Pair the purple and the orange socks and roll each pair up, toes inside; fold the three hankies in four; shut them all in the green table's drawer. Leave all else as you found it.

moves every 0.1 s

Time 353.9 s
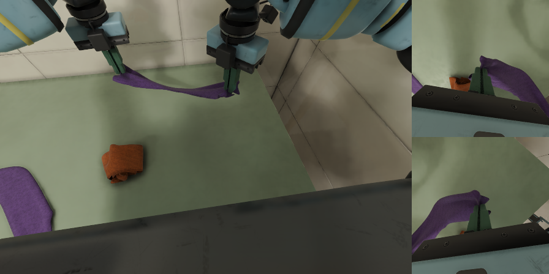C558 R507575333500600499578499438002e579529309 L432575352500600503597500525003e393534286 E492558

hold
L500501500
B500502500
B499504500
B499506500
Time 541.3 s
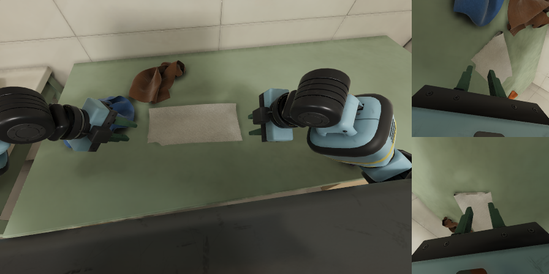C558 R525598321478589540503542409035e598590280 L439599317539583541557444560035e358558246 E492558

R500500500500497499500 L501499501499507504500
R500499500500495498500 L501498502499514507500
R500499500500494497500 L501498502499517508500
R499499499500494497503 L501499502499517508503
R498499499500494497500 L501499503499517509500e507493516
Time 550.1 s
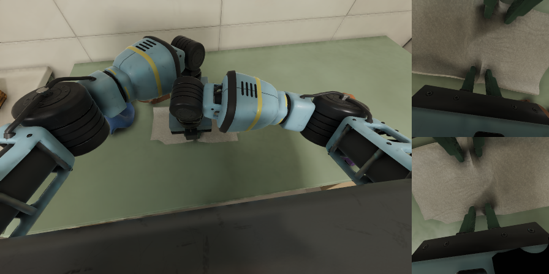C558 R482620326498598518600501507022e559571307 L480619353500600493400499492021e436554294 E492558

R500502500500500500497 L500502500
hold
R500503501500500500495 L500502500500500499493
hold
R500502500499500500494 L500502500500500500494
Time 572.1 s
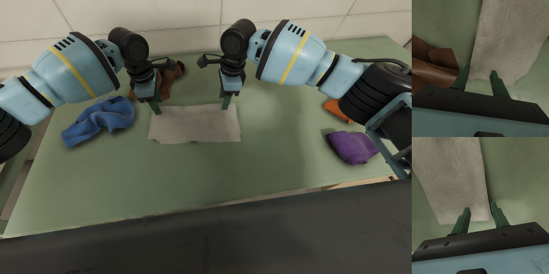C558 R508611355491600499492500600046e574556309 L451612351509600501508500400046e401555288 E492558

L500500500500500500500
hold
R500501501
R502505501 L500504501
R503509502 L501508503
R504512503 L501511503
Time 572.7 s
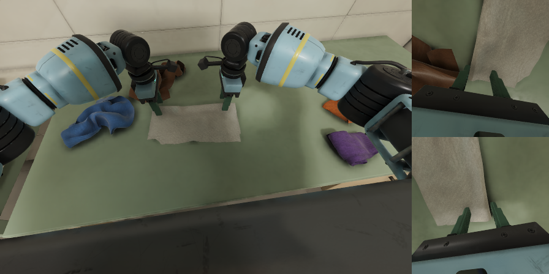C558 R509613356491600499493500600046e574557309 L451613352509600501508500400046e402555288 E492558

R504511503 L501510503
R503511502 L501510503
R503510502 L501509503
R502507502 L500506502
hold
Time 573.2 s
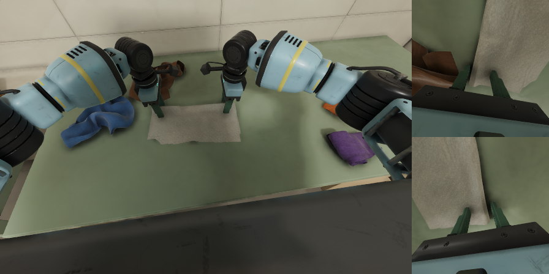C558 R510619357491600500493500600046e574560308 L451618353509600501507500400046e404558288 E492558

L500500500
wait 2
R500501500 L500501500
L500502500
R500502500 L500502500
R500502500 L501502500
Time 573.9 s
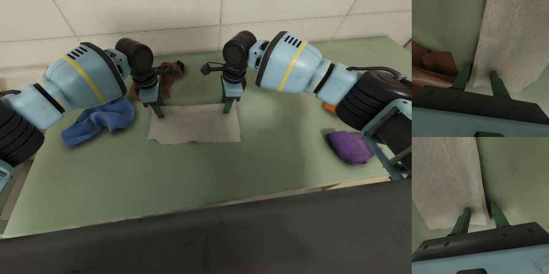C558 R510619357491600500493500600046e574560308 L451618353509600501507500400046e404558288 E492558

R500502500
R500502500500499500492 L500502500500500500491
hold
hold
R499501500
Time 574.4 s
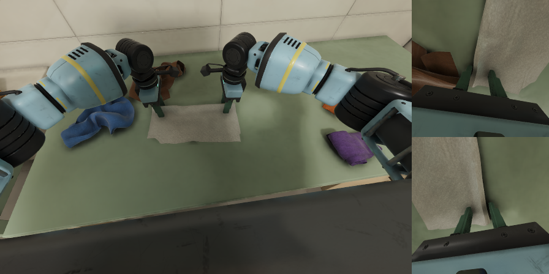C558 R510620357491600500492500600038e574560308 L451619353509600500507500400037e404558289 E492558

R499501500500500500492 L500502501500500500492
R500501500
L500502500
R500502500
R500502500500500500493 L500501500500500500493
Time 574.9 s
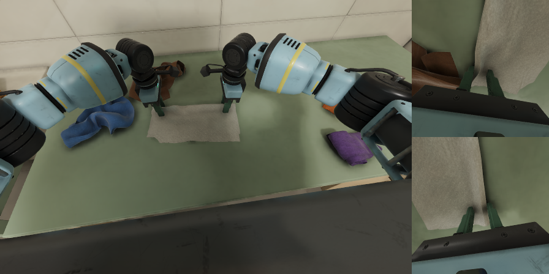C558 R510620357491600500492500600030e574560308 L451619353509600500507500400029e405558289 E492558

L500502500
R500502501500500500497
hold
R500502500500500499494 L500502500500500500492
hold
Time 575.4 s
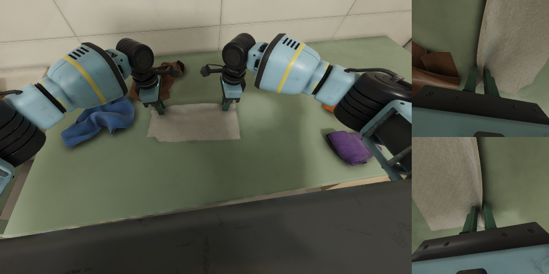C558 R510620357491600500492500600015e573560309 L451619353509600500507500400015e405558289 E492558

hold
hold
R500502500500500500494 L499501500500500500494
L499502500
L500502500500500500497
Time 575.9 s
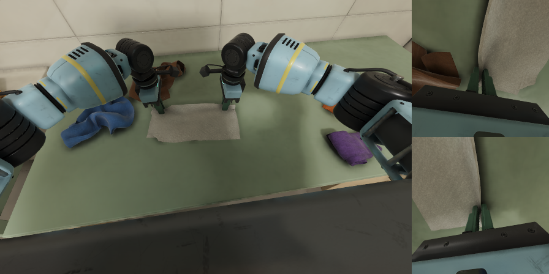C558 R510620357492600500492499600007e573560308 L451619353509600500507500400008e405558289 E492558

hold
L500502500500500500506
R500503500
hold
R500502500
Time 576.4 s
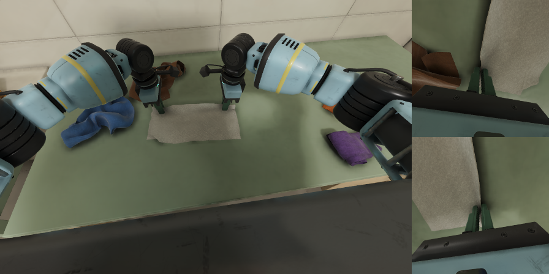C558 R510620357492600500492499600007e573560309 L451619353509600501507500400006e405558289 E492558

R500502500499500500495 L500502500500500500495
hold
hold
hold
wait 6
R501496499500501500500 L500496498
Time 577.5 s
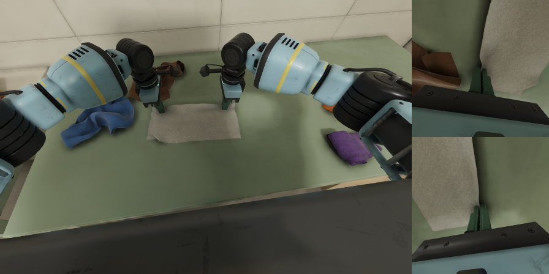C558 R510620357492600499492500600002e573560309 L451619353509600501507500400002e405558289 E492558

R502489497 L501490496
R502482496 L501484495500499500500
R502479495 L501482494
R502478494 L501481494
R502478493 L502479493
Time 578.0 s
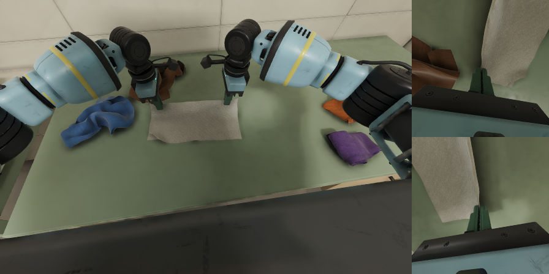C558 R511610355492600500493500600002e576557309 L452610350509600501508500400002e401555288 E492558

R502475491500501500500 L502476491499501500500
R502471489 L502473489
R502470486500501500500 L502470487500502500500
R502469484500502500500e510485499 L502468486e490483498
R502468483e510484499 L501467487500502500500
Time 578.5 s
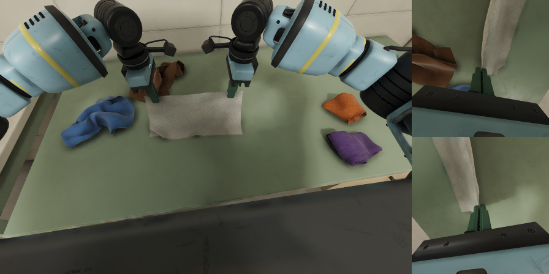C558 R512594348491600500495499600002e581551308 L453594344509600501506500400002e397549287 E492558

R503469482499502500500e509486499 L501468490499502500500
R503472481499505501500 L502471494499505501500
R504471481500509501500 L503471497500508501500
R504472479500510500500 L504472498500510501500
R503474478500510500500 L504474499500510502500
